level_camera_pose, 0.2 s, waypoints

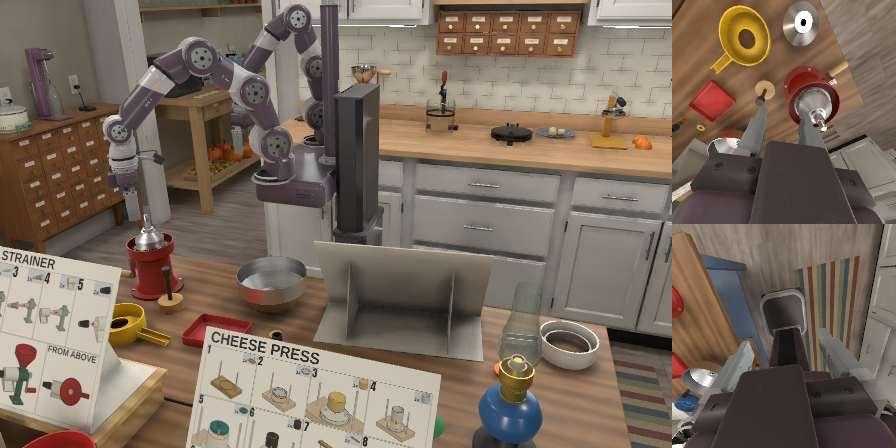R -321 482 1774, 0 100 0, 33 0 94, 94. L -548 524 1285, 0 100 1, -40 -1 92, 47. Base. Camera 1588, -1 40 91, 100 1 0
R420620694500600500533500594094 L363631571500600501460499592047 B500500500

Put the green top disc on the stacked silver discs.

L366636559500600500450500586047
